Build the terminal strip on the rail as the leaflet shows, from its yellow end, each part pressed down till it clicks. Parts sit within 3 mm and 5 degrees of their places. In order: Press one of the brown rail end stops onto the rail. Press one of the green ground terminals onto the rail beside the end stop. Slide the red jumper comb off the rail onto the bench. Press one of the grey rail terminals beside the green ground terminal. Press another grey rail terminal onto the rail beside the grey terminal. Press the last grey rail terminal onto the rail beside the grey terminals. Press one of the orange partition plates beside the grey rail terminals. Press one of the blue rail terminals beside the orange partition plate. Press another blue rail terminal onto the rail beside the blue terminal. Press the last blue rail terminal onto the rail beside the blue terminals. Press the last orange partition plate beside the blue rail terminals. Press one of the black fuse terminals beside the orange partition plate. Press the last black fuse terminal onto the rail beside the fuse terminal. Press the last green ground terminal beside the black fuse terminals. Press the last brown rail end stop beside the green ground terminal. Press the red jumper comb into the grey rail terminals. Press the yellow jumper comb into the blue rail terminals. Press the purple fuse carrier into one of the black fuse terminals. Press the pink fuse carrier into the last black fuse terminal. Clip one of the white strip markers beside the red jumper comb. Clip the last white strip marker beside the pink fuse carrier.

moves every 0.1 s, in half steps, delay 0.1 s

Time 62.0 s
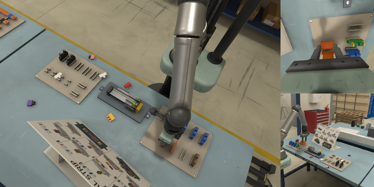C560 R549698310504600497551501586043e548581381

R500500500500500500490
R500500500500500500490
hold
hold
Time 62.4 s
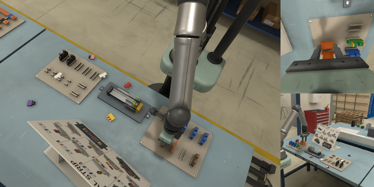C560 R549698310504600497552500586042e547581381

hold
hold
R500480500
R497460501
R487446513
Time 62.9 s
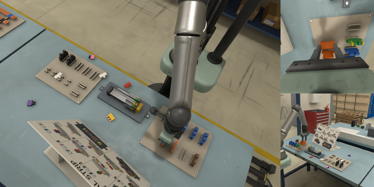C560 R549694310504600497551500586042e548579383

R471442529502500501500
R455446548
R443456561502500501500
R435466571
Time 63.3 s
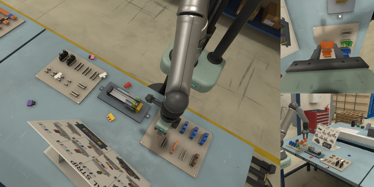C560 R540682320504600498551500586042e551572395

R434474572501500503500
R432478571502500504500
R432482571
R431486573
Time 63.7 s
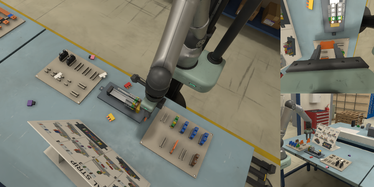C560 R525677336502600499551500586042e555568406

R431488573501500503500
R431494573502500504500
R433500570
R444512560
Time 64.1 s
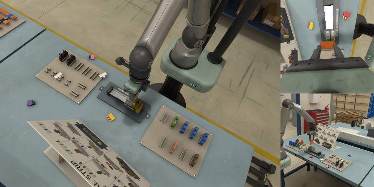C560 R511676352501600499551500586042e556566412

R459522546
R477536523
R491540507e469512498
R500526500
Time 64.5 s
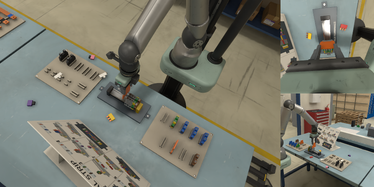C560 R505683358501600500551500586042e551568413

hold
R501500498
hold
hold
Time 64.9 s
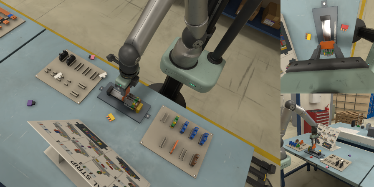C560 R505684358500600500552500586042e550568413

hold
R508512495
R512522491
R511528493
R505530499
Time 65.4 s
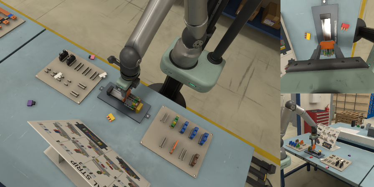C560 R507687357501600500551500586042e548569412

R503530499
R501526498
R500522500
R501520498
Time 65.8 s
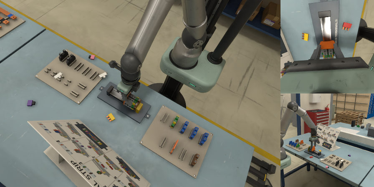C560 R507692357500600500552500586042e545571410

R501520498
R501518498500500500500
R501508498
R501498498
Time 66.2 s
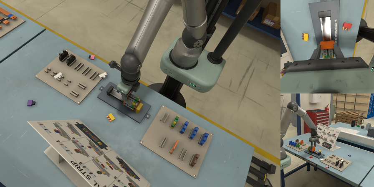C560 R507692357500600500552500586042e545571410

R501496498
hold
hold
R500500500
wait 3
R500500500500500500511
hold
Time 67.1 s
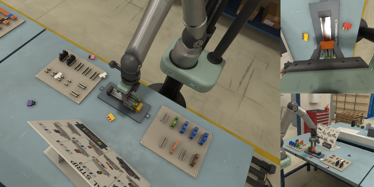C560 R507692357500600500552500586043e545571410

hold
hold
R500492500
R501474498
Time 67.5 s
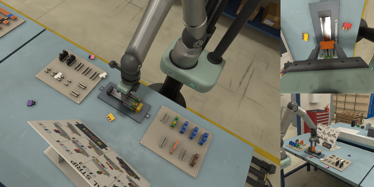C560 R507692357500600500552500586053e546571411

R510462494
R530464488
R553472478500500500497
R575484468
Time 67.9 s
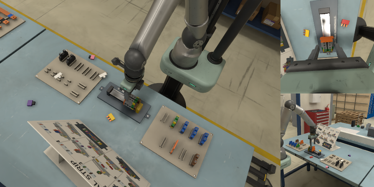C560 R513684354500600500552500586050e553567412

R587494463
R592500462
R593502460
R593504460
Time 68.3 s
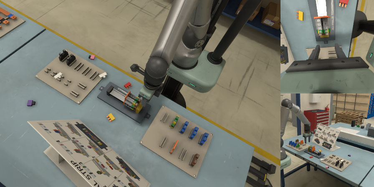C560 R533683346500600500552500586050e561566409

R592506459
R593510460
R593512460
R592514462
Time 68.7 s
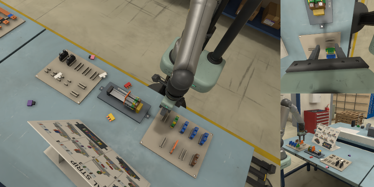C560 R554685337500600500552500586050e563566404

R590518462
R582524463
R567528470
R541534482
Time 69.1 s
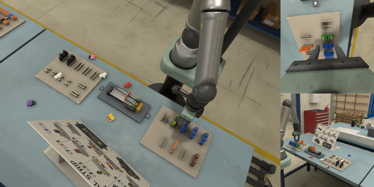C560 R571690329500600500552500586050e563569394

R517532494
R505518499
hold
R500500500
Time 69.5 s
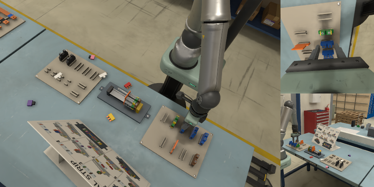C560 R574695328500600500552500586050e562571390

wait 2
R498514499
R499528497502500501500
R501532498
R503526499
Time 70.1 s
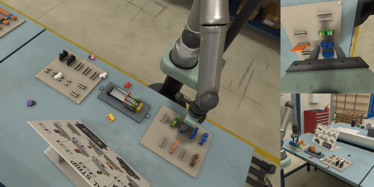C560 R574699327500600500552500586050e561573386

R500516500
hold
hold
R500498500500500500460
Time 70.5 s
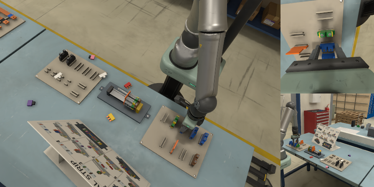C560 R574702327500600500552500586050e561574384

R500500500500500500460
R500500500500500500463
hold
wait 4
R500478500
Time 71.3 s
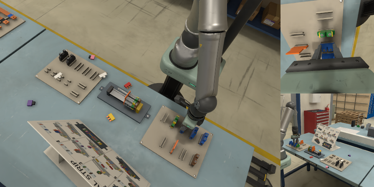C560 R574701327500600500552500586037e561574384

R497454501
R483432509
R465424516
R440430527
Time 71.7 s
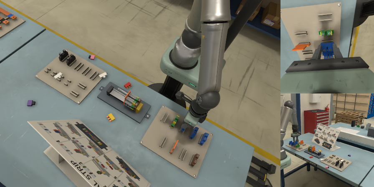C560 R571690329500600500552500586037e564568396

R419446536
R408462541
R405472544500500500500
R403478543
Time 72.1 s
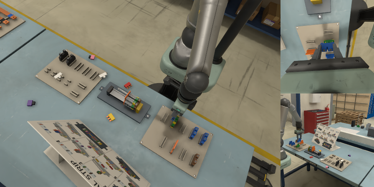C560 R553679337500600500551500586037e567565408

R400484543
R400488543
R399490545
R399494545
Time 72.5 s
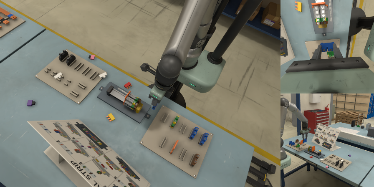C560 R532676347500600500551500586037e565564412

R400498543
R401504542e454510510
R408512541
R431524531
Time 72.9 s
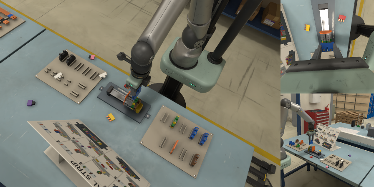C560 R510676357500600500551500586037e556566414

R459536518
R482548508
R496550502
R500532500
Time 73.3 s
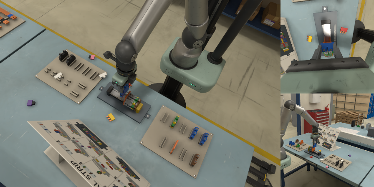C560 R502685360500600500551500586037e548569412

hold
hold
hold
hold
R509510496
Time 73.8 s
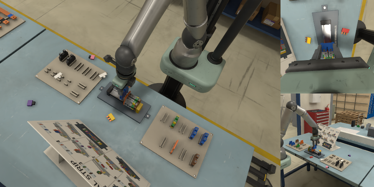C560 R502687360500600500552500586037e547570412

R516522493
R513528494
R504530498
R500528500
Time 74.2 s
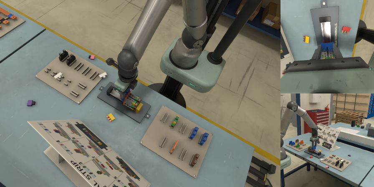C560 R504692359500600500551500586037e545571410

R500526500
R503522499
R500520500
R500520500
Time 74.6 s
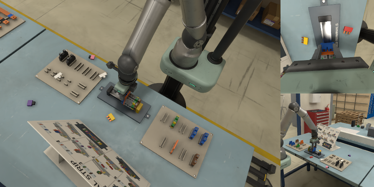C560 R504696359500600500551500586037e543572409

hold
R500508500
R500498500
R500496500
hold
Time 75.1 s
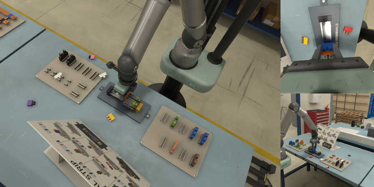C560 R504696359500600500551500586037e543572409

hold
R500500500
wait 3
R500500500500500500513
hold
hold
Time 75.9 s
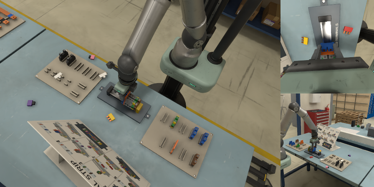C560 R504696359500600500551500586050e543572409

hold
R500492500
R500472500
R508456498
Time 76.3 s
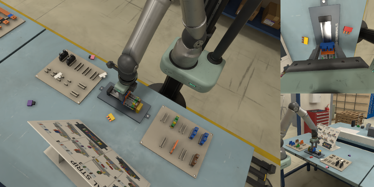C560 R504693359500600500552500586050e545571410

R524458491
R545468478
R571478466
R592488459
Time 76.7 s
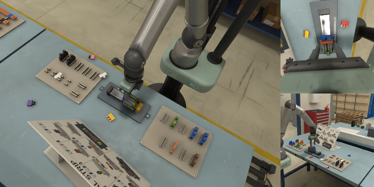C560 R514685354500600500552500586050e554568411

R598494456
R598498456
R599500454
R597502453
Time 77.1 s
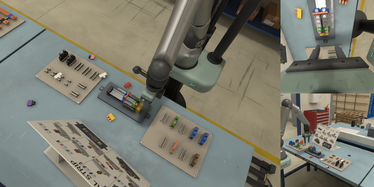C560 R536685344499600500552500586050e561566407

R596504455
R598506456
R599506454
R599508454
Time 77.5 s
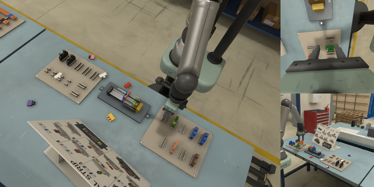C560 R557686334499600500552500586050e564567401

R596510455
R595514456
R590520458
R573526467
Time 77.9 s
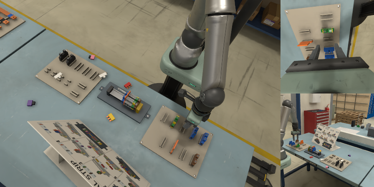C560 R578689324499600500552500586050e565570390

R545534478
R521532492
R506518497
hold
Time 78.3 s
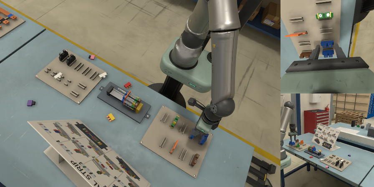C560 R584695321500600500551500586050e565573383

R500500500
hold
hold
R500514500
R500528500
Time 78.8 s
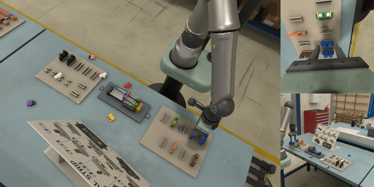C560 R584696321500600500551500586050e565574383

R500532500
R500526500
R500514500
hold
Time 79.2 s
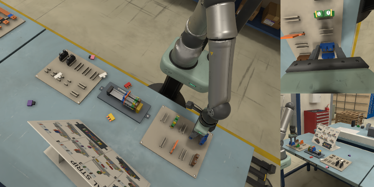C560 R584701321500600500552500586050e565576379

hold
R500500500500500500460
R500502500500500500460
R500500500500500500460
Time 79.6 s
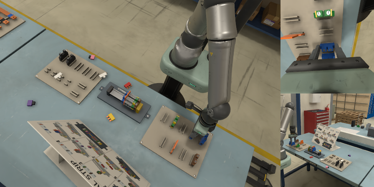C560 R584701321500600500552500586037e565576379

R500500500500500500490
R500500500500500500490
R500500500500500500490
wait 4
R500478500
R496456502
R478444510
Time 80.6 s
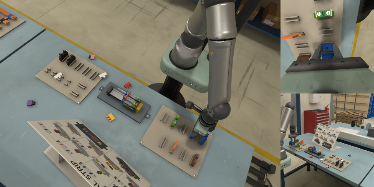C560 R584698321500600500552500586037e565574382

R456442520
R432448532
R417458539
R408468541
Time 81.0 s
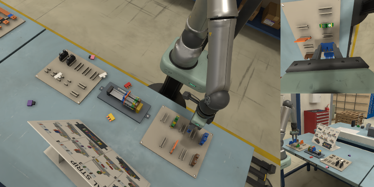C560 R573686327500600500552500586037e565568396

R407472543
R406476545
R405478546
R406480545
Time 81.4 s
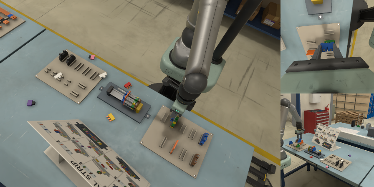C560 R552680336500600500551500586037e567565407

R405482544
R404484545
R404486545
R404488545
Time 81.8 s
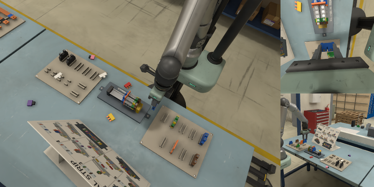C560 R531676347500600500551500586037e565564411

R405494544
R402500544e461508512
R405508544
R420522537
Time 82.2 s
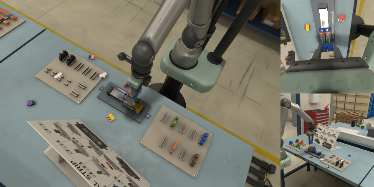C560 R510676357500600500551500586037e557566414

R442536528
R468548516
R488552505
R498534499
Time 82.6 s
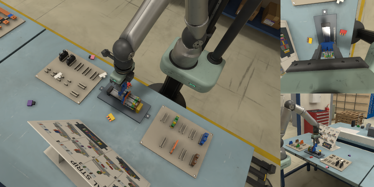C560 R499684362500600500552500586037e548570412

hold
hold
hold
hold
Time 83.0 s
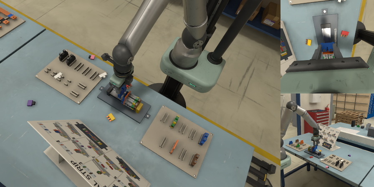C560 R499687362500600500552500586037e547570412

R509510496
R514520492
R511528493
R506530497
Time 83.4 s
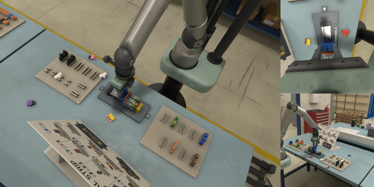C560 R501691361500600500552500586037e545571410

R503528499
R500524500
R500522500
R500520500
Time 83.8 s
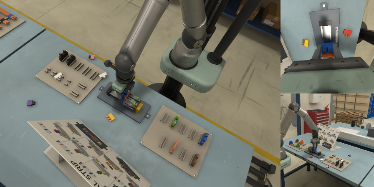C560 R501695361500600500552500586037e543572409

R502520501
R502518501
R502508501
R502498501
